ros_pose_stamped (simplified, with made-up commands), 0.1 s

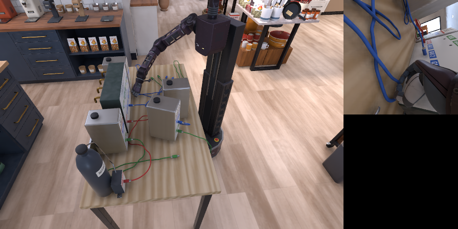R 587 -182 871, 41 -23 -88, 49 87 0, 0, tips 14 28 90, 16 43 90, 5 37 56, -8 34 51, -18 33 46. Base. Camera 933 955 1830, -36 -60 -71, -85 52 0
pose: {position: {x: 0.5872, y: -0.1815, z: 0.8710}, orientation: {x: 0.244, y: 0.939, z: -0.061, w: 0.236}}
gripper: {position: 0.0000}
thumb: {thumb_x: 0.0145, thumb_y: 0.0277, thumb_z: 0.0898}
index: {index_x: 0.0162, index_y: 0.0426, index_z: 0.0903}
middle: {middle_x: 0.0052, middle_y: 0.0368, middle_z: 0.0565}
ring: {ring_x: -0.0080, ring_y: 0.0340, ring_z: 0.0514}
little: {little_x: -0.0175, little_y: 0.0334, little_z: 0.0464}
base: {forward: 0.0000, left: 0.0000, turn_left: 0.000}

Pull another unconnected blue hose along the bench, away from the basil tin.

pose: {position: {x: 0.5865, y: -0.1812, z: 0.8843}, orientation: {x: 0.243, y: 0.939, z: -0.061, w: 0.237}}
thumb: {thumb_x: 0.0145, thumb_y: 0.0297, thumb_z: 0.0896}
index: {index_x: 0.0162, index_y: 0.0408, index_z: 0.0902}
middle: {middle_x: 0.0051, middle_y: 0.0367, middle_z: 0.0562}
ring: {ring_x: -0.0081, ring_y: 0.0340, ring_z: 0.0505}
little: {little_x: -0.0174, little_y: 0.0333, little_z: 0.0455}
base: {forward: 0.0001, left: 0.0001, turn_left: 0.000}
